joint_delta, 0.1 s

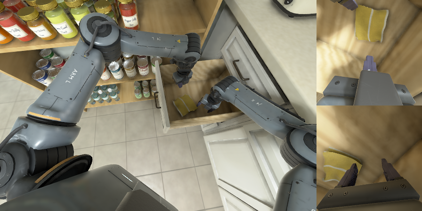R joints 96 9 -128 68 -57 18 -25, 577 -106 515, 0 0 -100, -3 -100 0, 70. L joints 101 16 -112 76 -70 13 26, 583 99 617, 6 -4 -100, -82 57 -8, 0. Torso joints 317. Base. Head 31 69. Camera 208 29 1185, 31 19 -93, 52 -85 0

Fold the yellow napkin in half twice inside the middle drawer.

R492482511475488503425480 L522541505552493504507540 T499 B500500500
